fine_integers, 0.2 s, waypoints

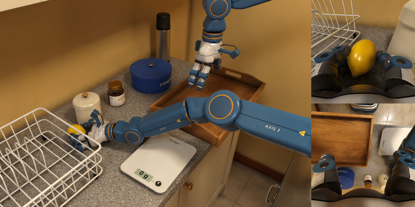R 492 7 246, 0 0 -100, 0 100 0, 115, tips 0 -72 116, 15 70 117, -15 70 117. L 811 311 31, 88 40 -25, 41 -91 0, 48, tips 0 36 115, 16 -32 117, -17 -37 117. Camera 175 683 655, 50 -64 -59, -79 -61 -1
49211,724,24558,-2,-31407,-1,11460,0,-7163,11576,1527,7044,11744,-1528,7044,11744,81092,31055,3097,-22516,-4801,-17345,4763,0,3590,11530,1590,-3191,11668,-1658,-3675,11696

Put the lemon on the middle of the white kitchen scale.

49234,728,24568,-6,-31415,-6,11460,0,-7162,11576,1527,7043,11744,-1528,7043,11744,80933,30936,3297,-22676,-4726,-17316,3263,0,2568,11217,1495,-2451,11511,-1452,-2586,11503
